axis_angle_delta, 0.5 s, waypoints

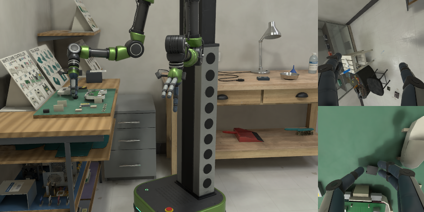R 535 -248 49, 6 -1 -100, -32 -95 -1, 31, tips 0 -25 146, 12 23 147, -12 24 147. L 346 470 130, 43 40 -81, -60 -54 -59, 126, tips 0 75 145, 12 -74 147, -12 -74 147. Base. Camera 1059 1621 474, -48 -84 -26, -87 50 -1

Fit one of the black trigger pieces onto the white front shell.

right position: -0.1 0.0 2.5; rotation: -0.28 -0.42 0.86 51.3; gripper: 3.1; thumb: 0.0 0.0 0.0; index: 0.0 0.0 0.0; middle: 0.0 0.0 0.0
left position: 0.0 0.0 0.0
base: 0.0 0.0 0.0
